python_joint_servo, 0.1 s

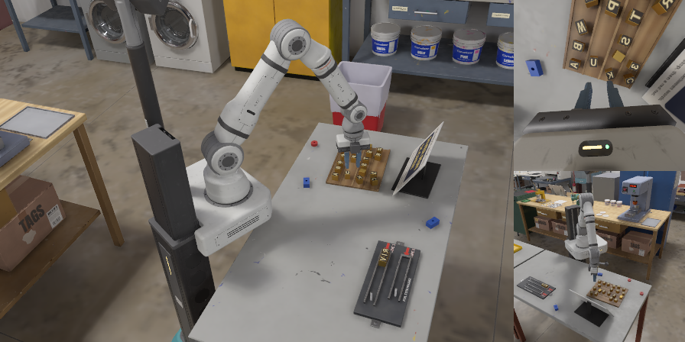R joints 16 33 117 -1 30 109, 506 -133 95, 0 -1 -100, 83 -56 0, 27. Torso joints 598. Base. Camera -590 -1168 1244, 44 66 -61, 79 -60 -9
arm.servo_j([0.285, 0.578, 2.048, -0.020, 0.517, 1.898])
arm.gripper.move(0.027)
torso.move(0.598)
base.move(0.000, 0.000, 0.000)

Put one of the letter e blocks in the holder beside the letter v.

arm.servo_j([0.157, 0.616, 1.973, -0.003, 0.549, 1.933])
